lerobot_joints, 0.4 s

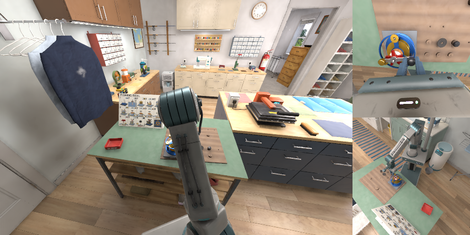R joints -15 27 -35 102 19 57 -10, 555 -98 999, 0 1 -100, -30 -95 -1, 20. Torso joints 509. Base. Camera 22 123 1540, 78 -26 -57, -31 -95 0
{"j1.pos": -15.4, "j2.pos": 26.8, "j3.pos": -35.5, "j4.pos": 101.5, "j5.pos": 19.1, "j6.pos": 57.1, "j7.pos": -10.0, "grip.pos": 18, "t1.pos": 508.8, "forward.pos": 0.0, "left.pos": 0.0, "turn_left.pos": 0.0}

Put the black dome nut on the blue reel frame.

{"j1.pos": -15.4, "j2.pos": 26.6, "j3.pos": -35.6, "j4.pos": 101.2, "j5.pos": 18.8, "j6.pos": 57.6, "j7.pos": -9.8, "grip.pos": 31, "t1.pos": 508.8, "forward.pos": 0.0, "left.pos": 0.0, "turn_left.pos": 0.0}
